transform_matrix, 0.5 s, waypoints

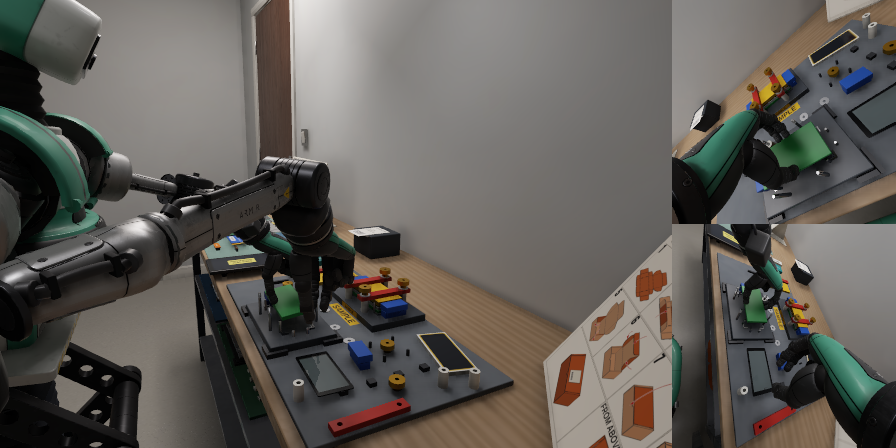R 404 -212 150, 1 0 -100, 64 77 1, 25, tips 15 27 124, 24 67 126, 6 67 125, -10 40 66, -22 39 60. L 434 6 77, 0 0 -100, -100 1 0, 45, tips 15 -17 124, 24 -77 125, 6 -76 124, -10 -43 56, -22 -42 51. Base. Camera 212 -714 400, 40 89 -23, 91 -41 1
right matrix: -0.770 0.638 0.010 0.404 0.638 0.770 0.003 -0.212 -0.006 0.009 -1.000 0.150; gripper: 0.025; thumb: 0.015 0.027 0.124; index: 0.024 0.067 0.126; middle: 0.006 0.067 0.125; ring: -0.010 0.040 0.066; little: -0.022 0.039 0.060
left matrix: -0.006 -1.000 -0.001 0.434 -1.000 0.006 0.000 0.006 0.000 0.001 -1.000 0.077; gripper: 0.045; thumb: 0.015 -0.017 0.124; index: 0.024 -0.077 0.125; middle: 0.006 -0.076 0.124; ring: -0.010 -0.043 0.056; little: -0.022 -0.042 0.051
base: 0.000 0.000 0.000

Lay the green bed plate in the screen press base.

right matrix: -0.770 0.638 0.010 0.404 0.638 0.770 0.004 -0.212 -0.005 0.009 -1.000 0.150; gripper: 0.026; thumb: 0.015 0.026 0.124; index: 0.023 0.067 0.125; ring: -0.010 0.040 0.065; little: -0.021 0.039 0.060
left matrix: -0.006 -0.998 -0.057 0.437 -1.000 0.007 -0.021 0.008 0.021 0.057 -0.998 0.074; gripper: 0.030; thumb: 0.018 -0.047 0.116; index: 0.023 -0.063 0.122; middle: 0.005 -0.064 0.121; little: -0.021 -0.041 0.051
